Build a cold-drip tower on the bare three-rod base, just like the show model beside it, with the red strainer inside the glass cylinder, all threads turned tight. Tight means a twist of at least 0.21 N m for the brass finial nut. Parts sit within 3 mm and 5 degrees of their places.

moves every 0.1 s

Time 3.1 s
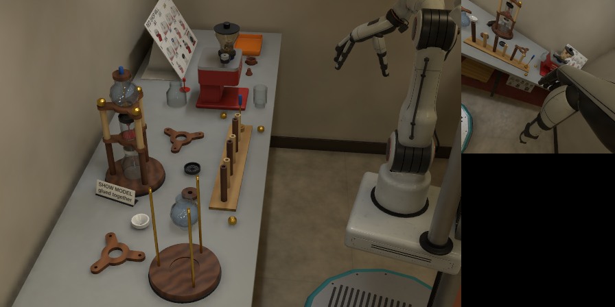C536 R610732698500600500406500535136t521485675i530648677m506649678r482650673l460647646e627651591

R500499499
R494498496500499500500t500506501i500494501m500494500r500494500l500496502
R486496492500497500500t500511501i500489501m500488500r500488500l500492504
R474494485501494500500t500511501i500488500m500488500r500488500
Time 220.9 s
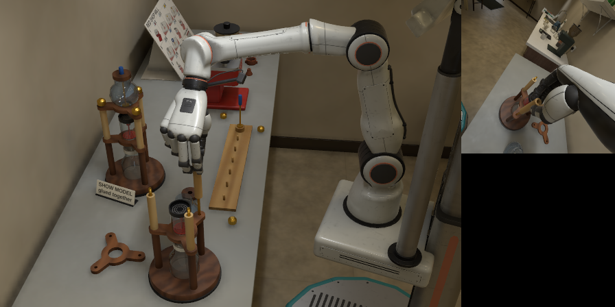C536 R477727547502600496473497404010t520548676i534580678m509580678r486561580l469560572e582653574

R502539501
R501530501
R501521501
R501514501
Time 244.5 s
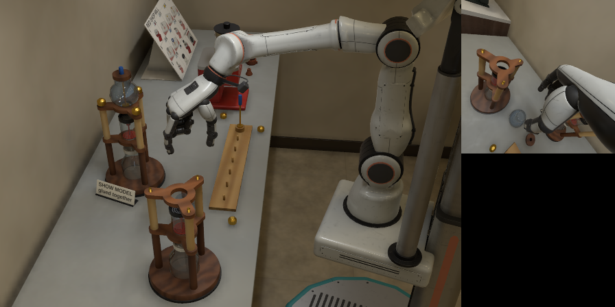C536 R471728575499600497407498464062t522509677i521623678m509562605r486557594l470555584e600650573

hold
B500499500
B502492500
B506478500
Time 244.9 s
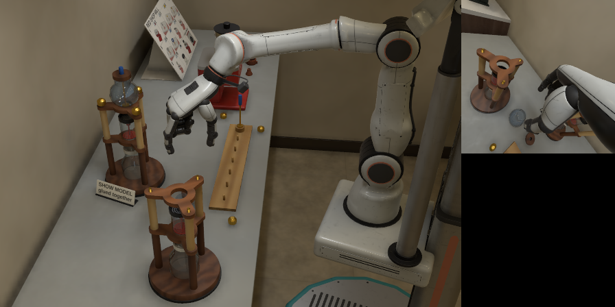C536 R471728576499600497406498465062t522509677i521623678m509562605r486557594l470555584e601650574

B511463500
B514452499
B515448499
B515448499
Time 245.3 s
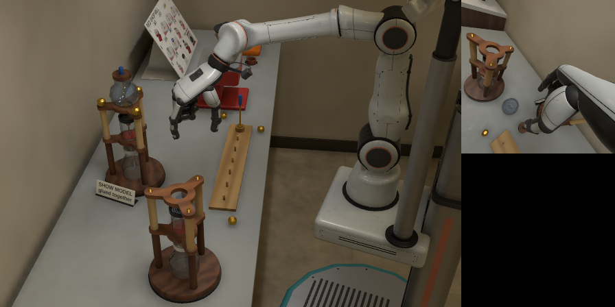C536 R473728596499600497406498465062t522509677i521623678m509562605r486557594l470555584e603650594

B513454499
B510464500
B506478500
hold
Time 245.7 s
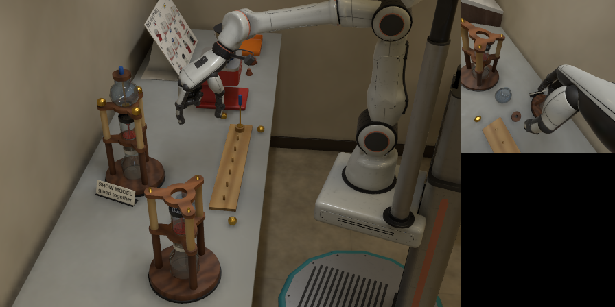C536 R475728613499600497406498465062t522509677i521623678m509562605r486557594l470555584e605650610

hold
hold
hold
hold
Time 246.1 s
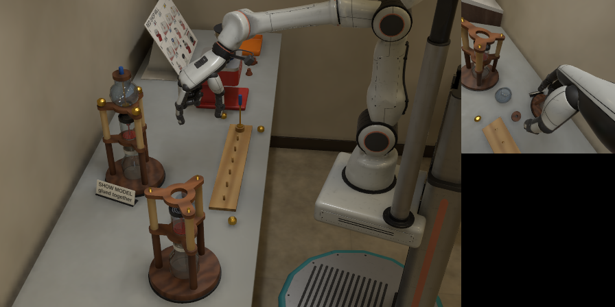C536 R475728613499600497406498465062t522509677i521623678m509562605r486557594l470555584e605650610

R502500505500504500500t500504500i500497500
R502502510500508500500t500509500i500491500
R503505518501512501500t500511500i500489500
R504507524502516501500t500510500i500489500
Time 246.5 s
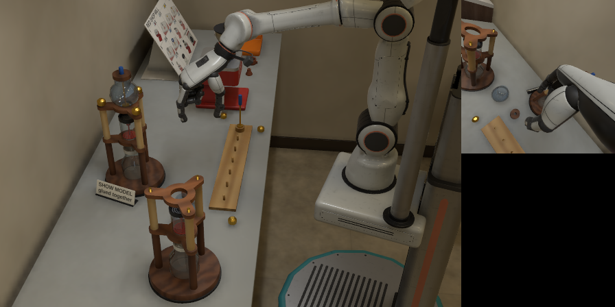C536 R476729617498600498403498475050t522517677i521615678m509562605r486557594l470555584e607650610

R504509527502518500500t500510500i500488500
R503511529502519500500t500509500i500487500
R502513529503519500500t500509500i500494500
R501512529503519500500t500509500i500494500
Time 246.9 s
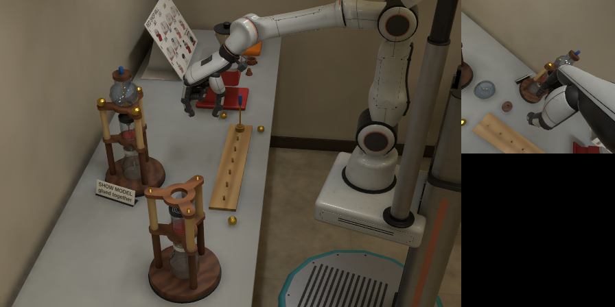C536 R476734629498600500400498503031t522529677i522601678m509562605r486557594l470555584e609650609

R500513529503519500500t500502499i500494499r500500499
R499513529503519500500t500501500i500497500
R499513528503519499500t500502500i500498500
R499514528503519499500t500508499i500493499m500500498r500501498l500500498
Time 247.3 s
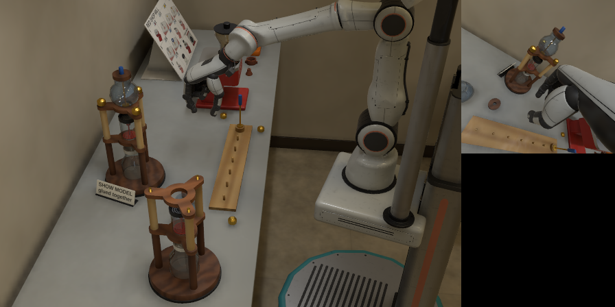C536 R476739640499600502404498528026t522533677i522597678m509562605r486557594l470555584e606650610

R498514529503519499500t500501500i500499500m500500501r500501500l500500501
R497514529503519499500t499500500m500500501r500500501l500500501
R496514529503520499500
R495514528503519499500
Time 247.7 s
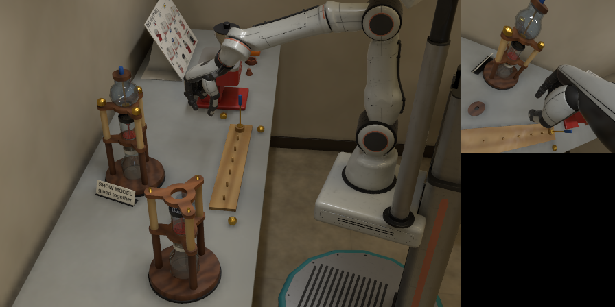C536 R474746654502600504418499557022t521536677i522596678m509562605r486557594l469555585e598651612

R495515528502519499500i499501500
R495515529502519499500
R495515529502519499500
R495515528502519499500
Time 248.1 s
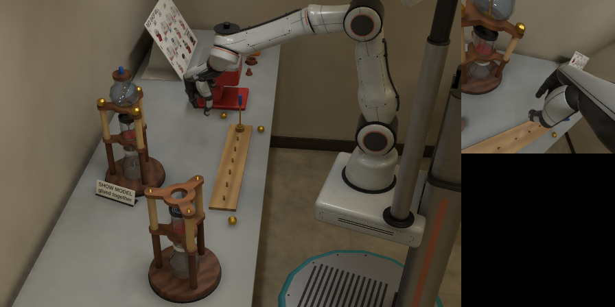C536 R471753666505600504438500578022t521536677i521597678m509562605r486557594l469555585e586653615

R495515527502520500500
R494516527502520500500
R494516527501519500500
R495516528501519499500
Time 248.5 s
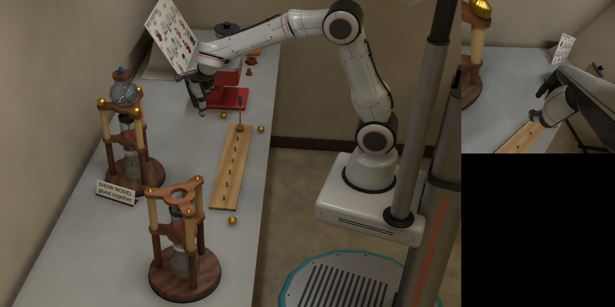C536 R468760678506600503463500593022t521536677i521597678m509562605r486557594l469555585e574658620

R495515527501519500500
R495516527501519500500
R495516526501519500500
R496516526501519500500
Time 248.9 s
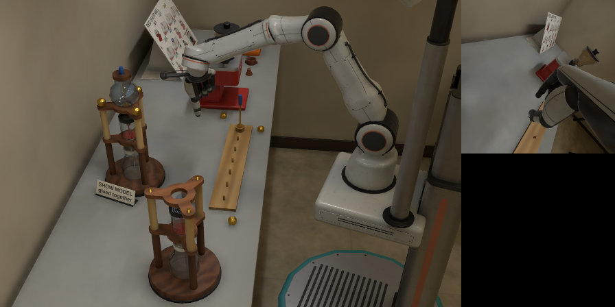C536 R466767689507600501491500600022t521536677i521597678m509562605r486557594l469555585e561666626

R496516526501519501500
R497516526501519501500
R498516526501519501500
R499516525501519502500
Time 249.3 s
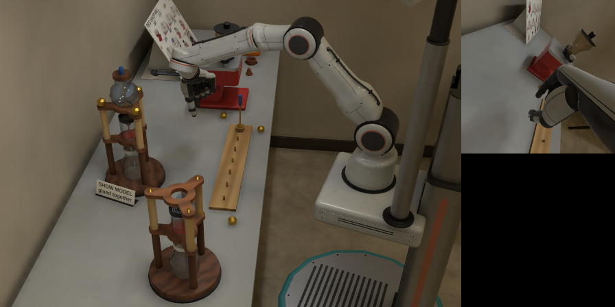C536 R464774701505600499520500598022t521536677i521597678m509562605r486557594l469555585e550676632

R501516525501518502500
R503515525501518502500
R504516525501519502500
R505516524501519502500
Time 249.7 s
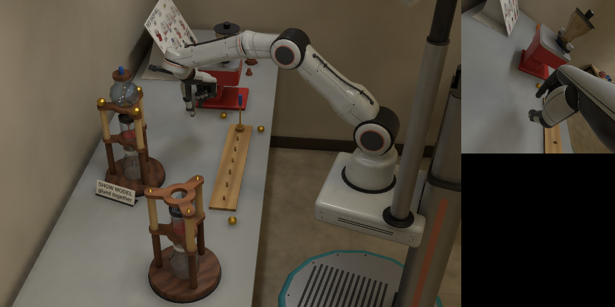C536 R464781712502600499547500588022t521536677i521597678m509562605r486557594l469555585e542688640

R508515524502518502500
R510515524502518502500
R513514524502518502500
R516514523502518502500
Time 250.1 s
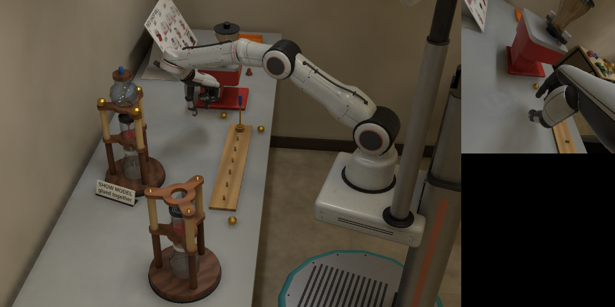C536 R467788722499600501570500571022t521536677i521597678m509562605r486557594l469555585e538700647

R519514523503518502500
R523514524503519502500
R526513523503519502500
R529512522503518502500
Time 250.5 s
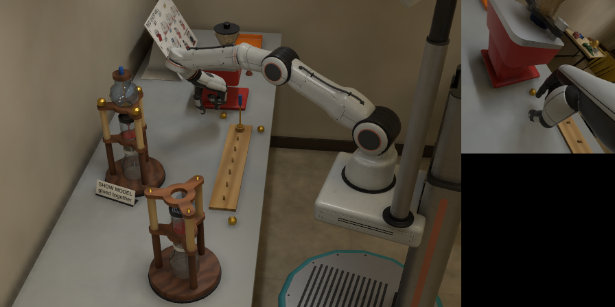C536 R476794733496600506587500549022t521536677i521597678m509562605r486557594l469555585e538709655

R530511520503518501500
R529510518502516500500
R520508512502512500500
R511506505501508500500
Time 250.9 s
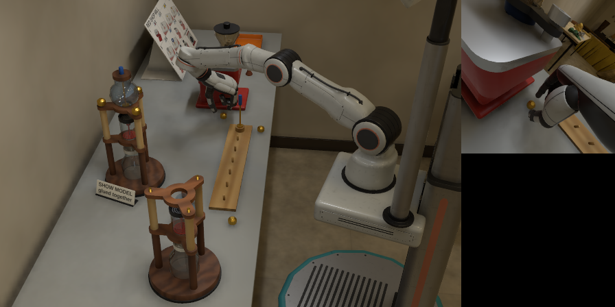C536 R487799741497599510596501527022t521536677i521597678m509562605r486557594l469555585e540714661

R505503501
hold
R501499499
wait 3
R500499498
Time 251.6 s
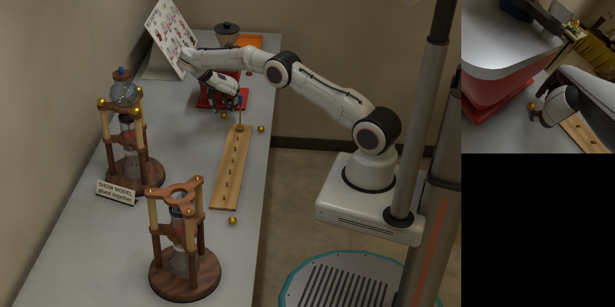C536 R488800742497599510597500524022t521536677i521597678m509562605r486557594l469555585e540715661

hold
hold
R501499499
hold
hold
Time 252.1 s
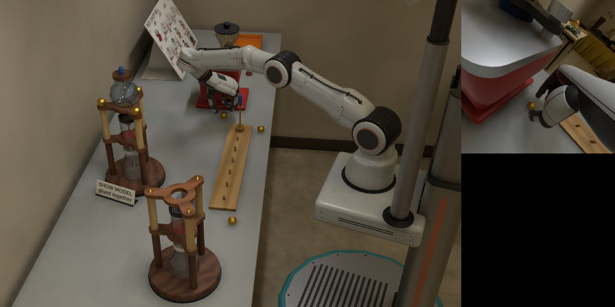C536 R488800741497599510597500524022t521536677i521597678m509562605r486557594l469555585e540715661

R501506499
R501513500
R501516500
R500512500501500501500
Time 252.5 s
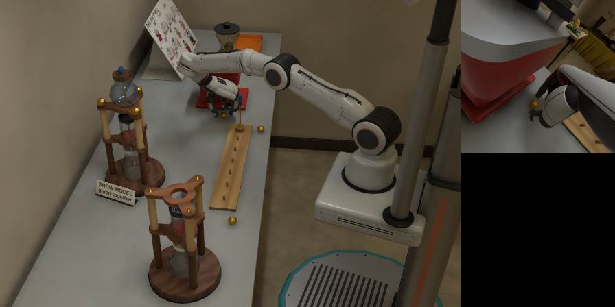C536 R488805741497599510597500524022t521536677i521597678m509562605r486557594l469555585e539718662

R501507499
hold
R500499499500500500500
Rt500503500i500496500
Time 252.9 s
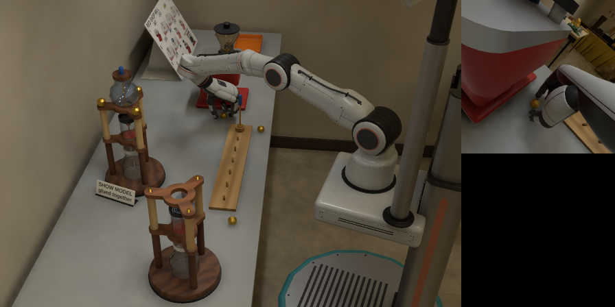C536 R488807741497599511597500524022t521536677i521597678m509562605r486557594l469555585e539718661

Rt500505500i500494500
Ri500494500
R501499500t500504500i500493500
Rt500504500i500493500
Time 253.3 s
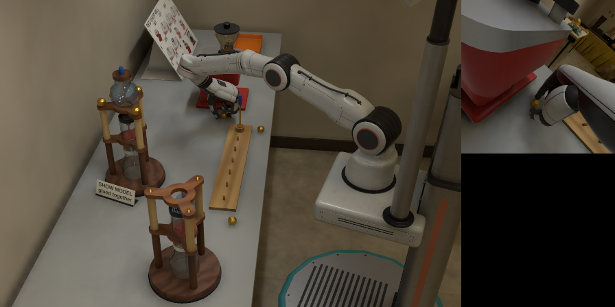C536 R488807741497599511597500524013t521542677i522589679m509562605r486557594l469555585e539718662

Rt500504500i501493499
R501499499t500499500i500497499
Rt501503499i501494498m500500499r500500499l501500499
Rt501508498i501492498m500500496r500500496l501501497
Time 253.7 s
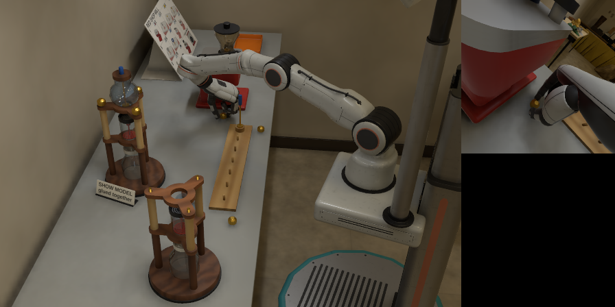C536 R488807741497599511597500524011t521542677i522586678m509562605r486557593l470555584e539718662

Rt501511497i502490497m500499495l501501496
Rm500500495r500500496l501501496
Rm500500495r500500496l501501496
Rm500500496r500500496
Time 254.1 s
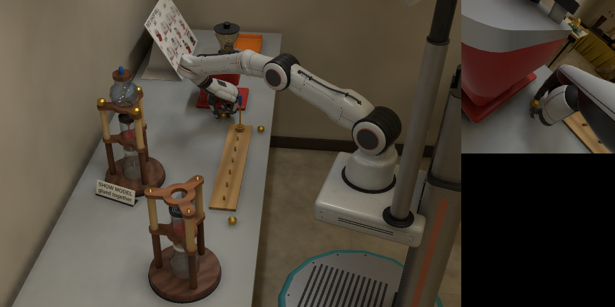C536 R488807741497599511597500524010t522543676i523586678m509562598r486557587l470557578e539718662

Rm500500496r500501496l500501497
Rm500500496r499501496l500501497
Rm500500496r499501496l500501497
Rm500500496r499501496l500501497
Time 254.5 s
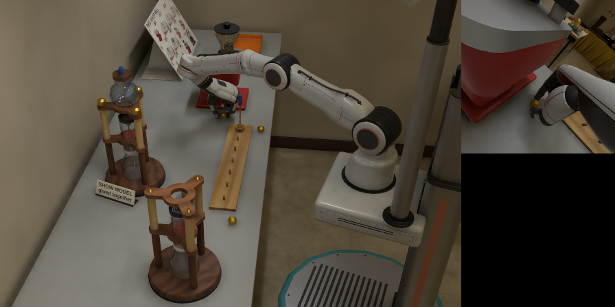C536 R488807741497599511597500524010t522543676i523586678m509562593r486558582l469558575e539718662

R500498499m500501496l500501497
R499493498500499500500r500502498
R496487496500498500500
R486484488501494500500
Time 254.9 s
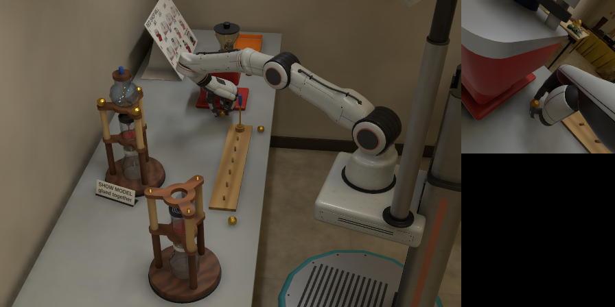C536 R486803740497599511596500526010t522543676i523586678m509563590r486560580l469559572e539716661

R476484478501490500500m500501499r499502499
R470480468501486500500
R470477463501484501500
R474473460501483501500
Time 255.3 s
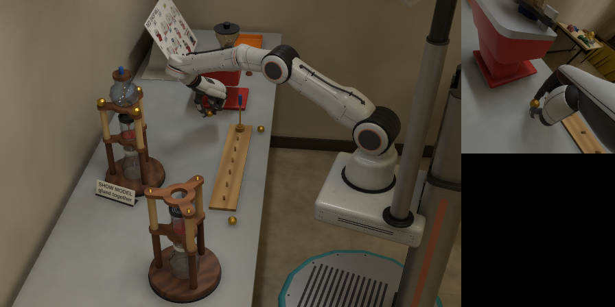C536 R474795726494599511588500547011t522543676i523586678m510564589r485561579l469559572e537706652

R478472458501482501500
R482471457501482501500
R486470456500481501500
R490470456500481500500
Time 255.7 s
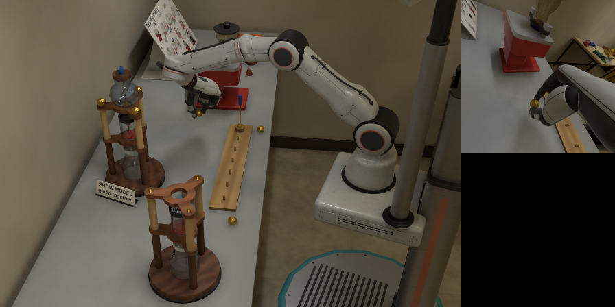C536 R466783708489599511572500570011t522543676i523586678m510564589r485561579l469559572e542688638

R492470456500482500500
R494471455500483500500
R496471454500483501500
R497472454499483501500
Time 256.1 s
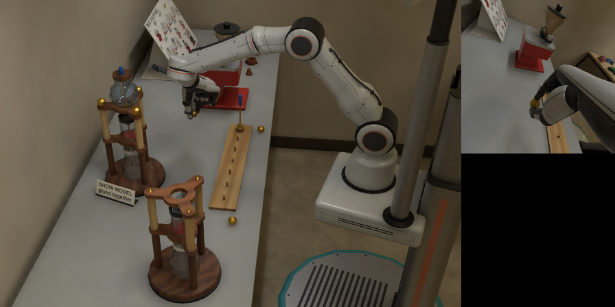C536 R464772690487599509554500584011t522543676i523586678m510564589r485561579l469559572e551673626

R498472453499484500500
R499473453499485500500
R499474452499485500500
R499475452499485500500
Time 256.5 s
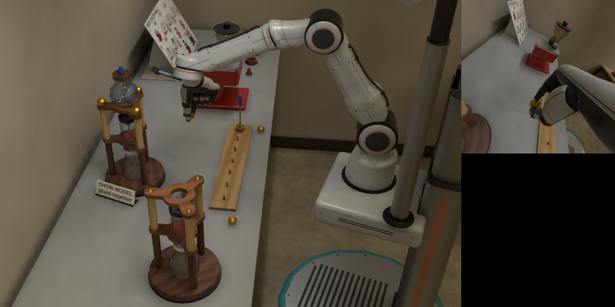C536 R463760666484599505529500596011t522543676i523586678m510564589r485561579l469559572e563663617

R499476452499486500500
R499477452499487500500
R499478452499488500500t502510498
R499478451499488500500
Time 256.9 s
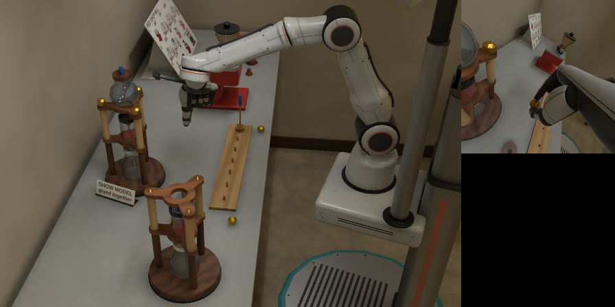C536 R462750645484599502510500600010t522543676i523586678m510564589r485561579l469559572e572658610

R499479450499489500500
R498480450499489500500
R498481450499490499500
R497481450499490499500
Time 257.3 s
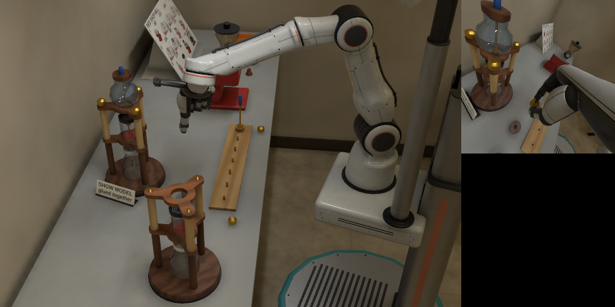C536 R462743626484599500496499600010t523543676i523586678m510564589r485561579l469559572e578656605

R496482450499491499500
R496484450499492499500
R495484449498492500500
R494485449498492500500
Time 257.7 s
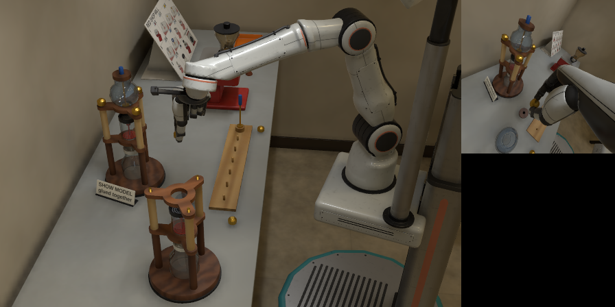C536 R460735600485599497481500598010t523543676i523586678m510564589r485561579l469559572e578656601

R493485449499492499500
R493486448499493499500
R493488448499494499500
R492489449499494500500
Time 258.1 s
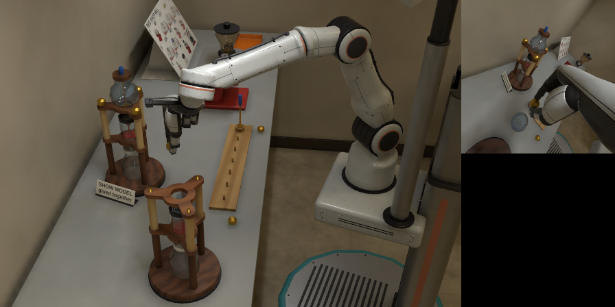C536 R458730580487599497473500596010t523543676i523586678m510564589r485561579l469559572e574658594

R490489449499495500500
R489490448499495499500
R489491448499495499500
R488492448499496500500
